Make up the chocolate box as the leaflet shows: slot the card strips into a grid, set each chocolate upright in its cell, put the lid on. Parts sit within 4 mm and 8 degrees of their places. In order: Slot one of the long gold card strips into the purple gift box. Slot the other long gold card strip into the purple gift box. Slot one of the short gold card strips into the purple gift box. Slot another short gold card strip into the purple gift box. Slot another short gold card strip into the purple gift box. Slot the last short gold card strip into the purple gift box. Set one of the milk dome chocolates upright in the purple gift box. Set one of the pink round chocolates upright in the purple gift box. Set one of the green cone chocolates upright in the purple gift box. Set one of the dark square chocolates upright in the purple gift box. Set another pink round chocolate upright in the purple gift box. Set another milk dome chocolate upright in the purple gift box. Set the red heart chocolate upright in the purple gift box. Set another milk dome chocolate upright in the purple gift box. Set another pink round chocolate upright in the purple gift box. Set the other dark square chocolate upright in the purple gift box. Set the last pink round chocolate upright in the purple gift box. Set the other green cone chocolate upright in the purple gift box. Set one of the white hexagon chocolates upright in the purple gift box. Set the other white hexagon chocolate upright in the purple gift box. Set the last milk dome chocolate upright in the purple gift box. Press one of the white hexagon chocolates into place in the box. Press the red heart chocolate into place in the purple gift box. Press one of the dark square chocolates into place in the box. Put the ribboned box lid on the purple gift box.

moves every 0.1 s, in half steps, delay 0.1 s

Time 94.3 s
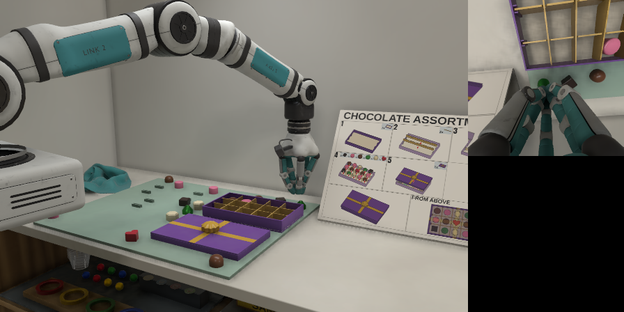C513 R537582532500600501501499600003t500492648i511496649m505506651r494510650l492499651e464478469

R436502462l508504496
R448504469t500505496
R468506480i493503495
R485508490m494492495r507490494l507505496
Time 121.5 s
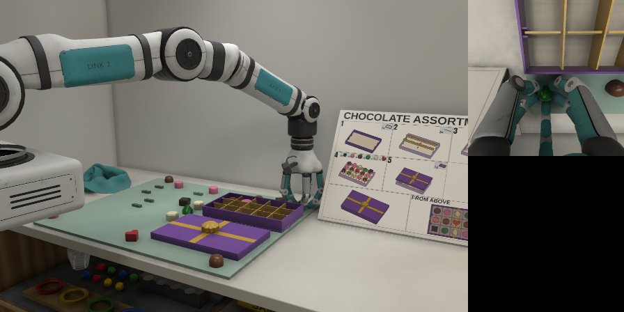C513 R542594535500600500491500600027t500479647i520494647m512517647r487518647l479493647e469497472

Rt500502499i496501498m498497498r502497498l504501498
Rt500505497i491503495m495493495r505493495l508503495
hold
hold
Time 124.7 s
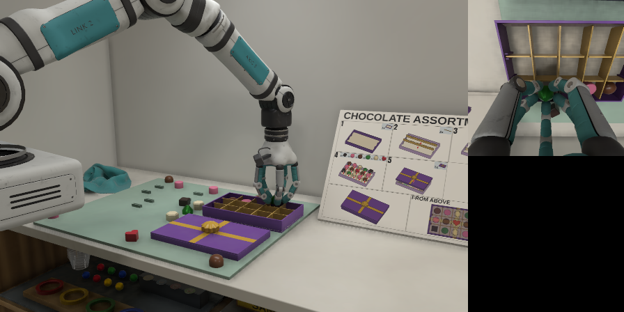C513 R524586524500600500490500600027t500478647i520494647m512518647r487518647l479493647e460467467

R498484499t500497500i503499500m502502500r498502500l497499500
R498486499t500494500i507497500m504505500r496505500l494498500
Rt500491500i510497500m506508500r495508500l491497500
Rt500492500i509497500r495507500
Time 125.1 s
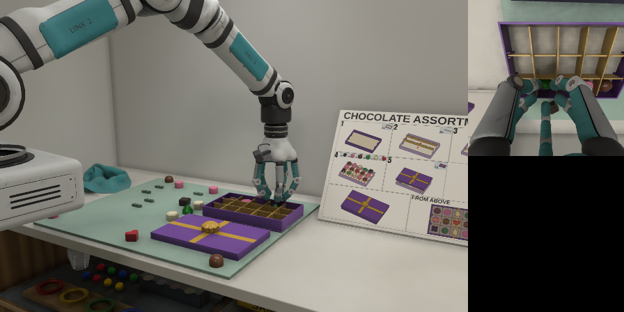C513 R524584524500600500490500600039t500472647i526492647m516522646r484522647l474491647e459466467

Rl495499500
Rm502502500
R499498498500502500500
R500490500500506500500
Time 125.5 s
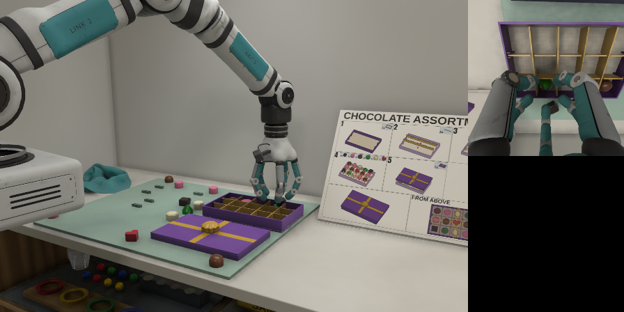C513 R524584524500600500490500600049t500467647i531490647m519526646r481526647l469490647e459466467

R502484506500512500500t500502500i498501500m499499500r501499500l502501500
R508486521499528498500t500503499i495501499m497497499r503496499l505502499
R512494536499546498500t500501500i499500500m499499500r501499500l501500500
R516498552500562500500i499500500
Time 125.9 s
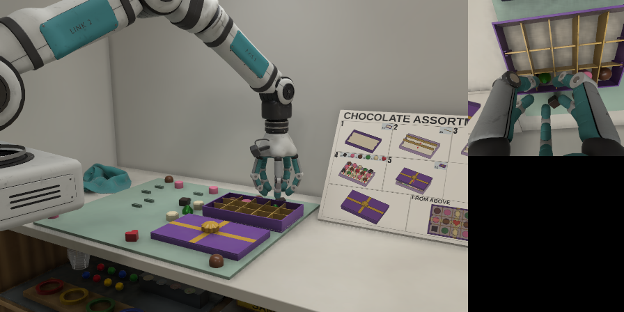C513 R525582529500600500511500599045t500469646i529490646m518525646r482524646l472491646e460469469

R520498559502572499500i501500500
R517498553502568499500
R512498542502558499500
R509500526500538500500
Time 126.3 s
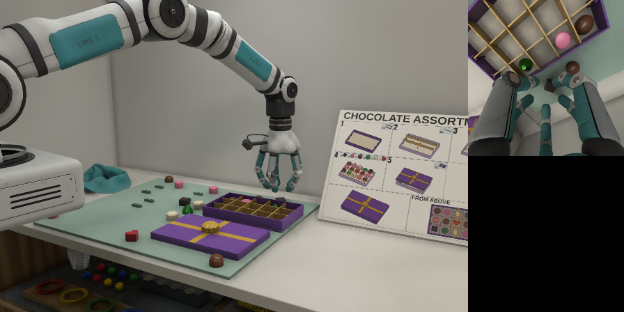C513 R528582540500600500552500585046t500469647i530490646m518525646r482525647l471490647e461478473

R506502513500518500500
R501500504502506499500
R499498498502502499500
hold
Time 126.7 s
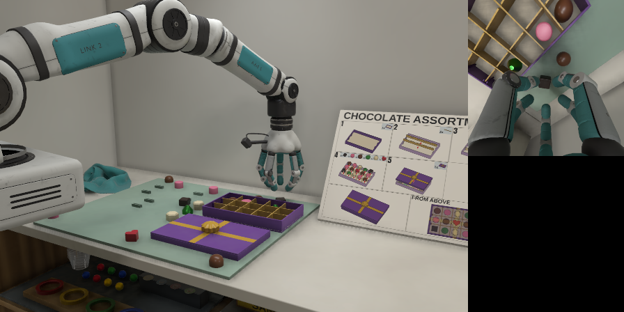C513 R529582543500600500563500577046t500469647i530490646m518525646r482525647l470490647e462483475

hold
R499504498500504500500
R501508498500506500500
R501520498
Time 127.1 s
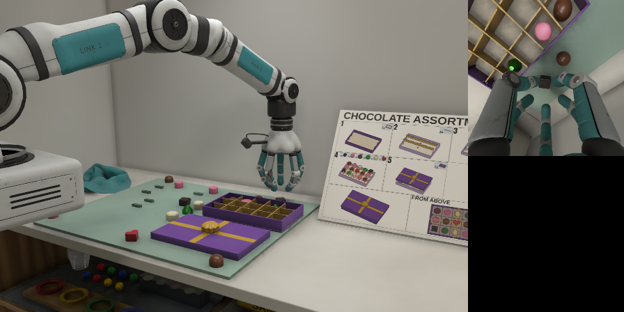C513 R529584543500600500565500576046t500469647i530490646m518525646r482525647l470490647e462484475

R501528498
R499534496
R499532496
R499524496
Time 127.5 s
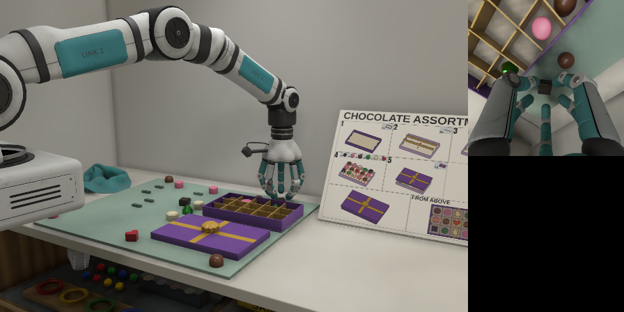C513 R530590543500600500565500576046t500469647i530490646m518525646r482525647l470490647e463488476

R499514498
R500504500500502500500
R501500502t500502500i499500500m500499500r501499500l502501500
R501498502t500505500i496501500m498496500r503496500l505502500
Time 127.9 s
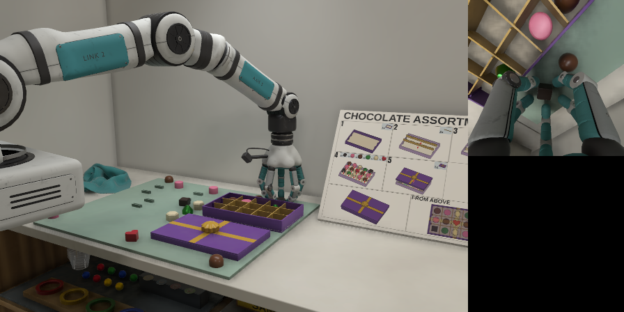C513 R530593543500600500566500575046t500469647i530490646m518525646r482525647l470490647e463490476

Rt500505500
Rt500505500i496501500m497497500r503496500l505502500
Rt500505500i496502500m497497500r503496500l505502500
Rt500505500i496502500m497497500r503496500l505502500
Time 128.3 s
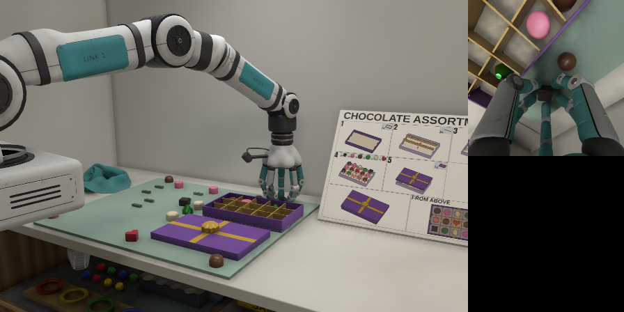C513 R530593543500600500566500575034t500476647i525492647m515521646r485520647l477493647e463490477

Rt500505500i495502500m497496500r503496500l505502500
Rt500505500i495501500m497496500r503496500l506501500
Rt500500499i495501500m497496500r500499500l506501500
Ri495501500m500500499l501500499
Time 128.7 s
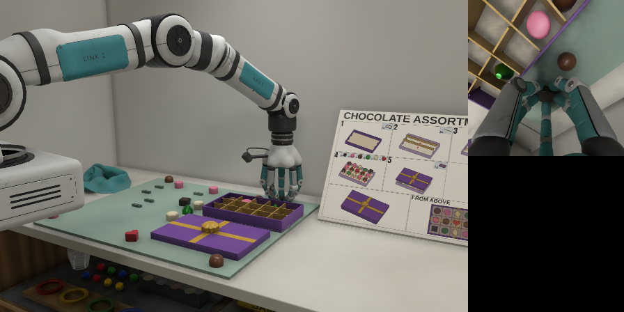C513 R530592543500600500566500575028t500478647i520494647m513518647r487519648l481494648e463490477

Rt500500499i495502500m500500499
Rt500504499i498501498m497496498r503495498l506502497
Rt500507498i493502496m494492497r506491496l511504496
R499494498t500509496i490504493m492489494r508488493l514505493
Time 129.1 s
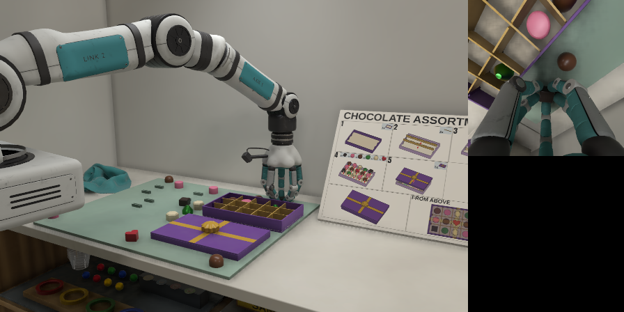C513 R530593543500600500566500575027t500479647i518494647m513517647r487518647l482494647e463490477

R499488498i490504494
R499472498l512504494
R499452496i491504495r507490494
R500444492502506499500
